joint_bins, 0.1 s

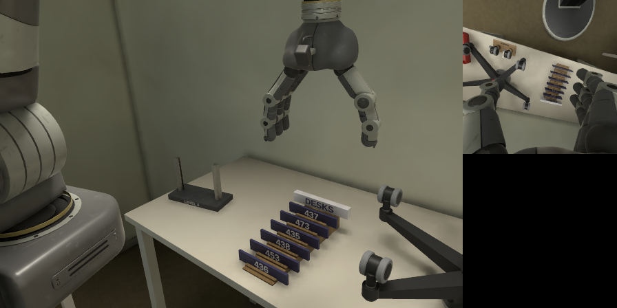R joints 85 13 44 108 -30 74 -144, 389 -340 440, 1 1 -100, 6 100 1, 137, tips 0 -82 177, 30 79 179, 0 79 179, -30 79 179. Torso joints 907. Base. Camera -210 -495 652, 81 45 -38, 45 -89 -8

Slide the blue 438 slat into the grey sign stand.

123 131 127 130 129 122 144 205 128 129 128 128 124 128 128 124 128 128 124 128 128 128 128 128
